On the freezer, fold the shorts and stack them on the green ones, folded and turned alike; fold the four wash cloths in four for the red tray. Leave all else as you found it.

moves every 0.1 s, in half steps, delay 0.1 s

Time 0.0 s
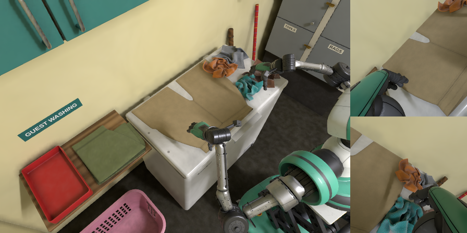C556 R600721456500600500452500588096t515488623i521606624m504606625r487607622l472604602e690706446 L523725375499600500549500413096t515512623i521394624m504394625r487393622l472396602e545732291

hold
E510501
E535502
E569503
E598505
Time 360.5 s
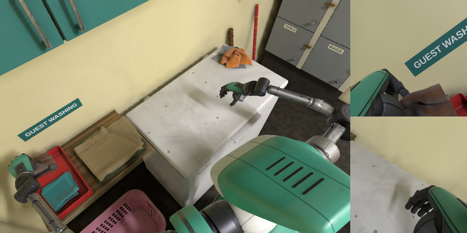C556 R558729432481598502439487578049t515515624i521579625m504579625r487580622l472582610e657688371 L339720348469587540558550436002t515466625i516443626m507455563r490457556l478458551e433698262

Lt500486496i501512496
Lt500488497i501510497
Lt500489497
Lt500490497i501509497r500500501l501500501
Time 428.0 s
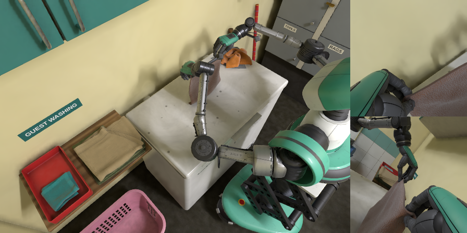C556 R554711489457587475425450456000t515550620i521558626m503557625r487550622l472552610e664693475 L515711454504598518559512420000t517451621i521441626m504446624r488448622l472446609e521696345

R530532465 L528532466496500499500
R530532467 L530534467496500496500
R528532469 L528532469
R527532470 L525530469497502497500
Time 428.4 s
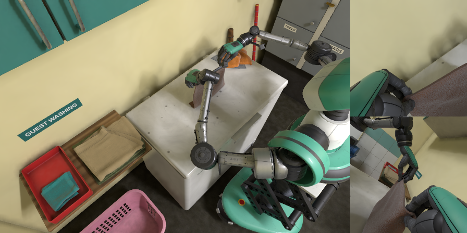C556 R560718482457587475425450457000t515550620i521558626m503557625r487550622l472552610e675697475 L522718447506599516560510420000t517451621i521441626m504446624r488448622l472446609e520699338

R524530471 L524530471
R523530472 L523530472497500497500
R523530472e531504496 L524530473
R523528475 L524530473496500499500
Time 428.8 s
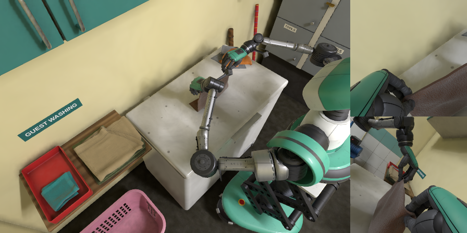C556 R565725476457587475425450456000t515550620i521558626m503557625r487550622l472552610e682699474 L527724441507599515559508420000t517451621i521441626m504446624r488448622l472446609e520702333

R524528473 L521528474
R524530473 L521530474
R521530474 L521528474499500499500
R521528474 L521528474
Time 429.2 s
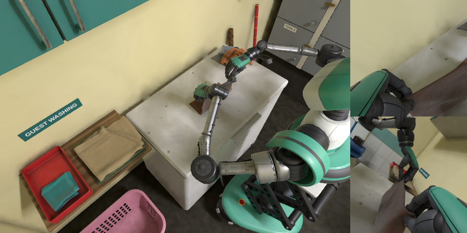C556 R570732470457587475425450456000t515550620i521558626m503557625r487550622l472552610e688700473 L532731435507599513559506420000t517451621i521441626m504446624r488448622l472446609e521704328

R520526475 L522526476499502499500
R513516485 L513516485
hold
L500500500
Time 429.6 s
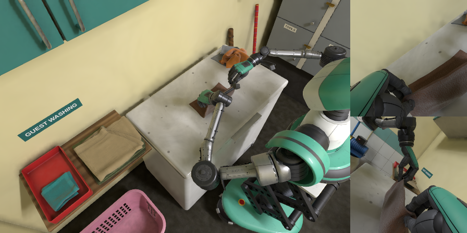C556 R574736466457587475425450456000t515550620i521558626m503557625r487550622l472552610e691701472 L535735431508599512559505419000t517451621i521441626m504446624r488448622l472446609e521705325

hold
hold
hold
hold
hold
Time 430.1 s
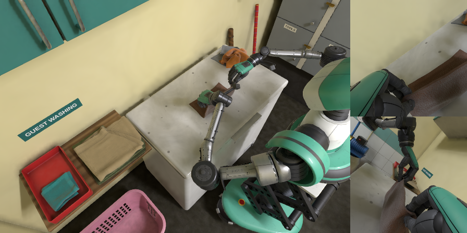C556 R574736466457587475425450456000t515550620i521558626m503557625r487550622l472552610e691701472 L535735431508599512559505419000t517451621i521441626m504446624r488448622l472446609e521705325

hold
R491504513500496500500 L487506515497500497500
R479510526500494500500 L473512530496500496500
R473514532500494500500 L470514535496500496500
R475516531500496500500e462506506 L470516533494500497500e500498530
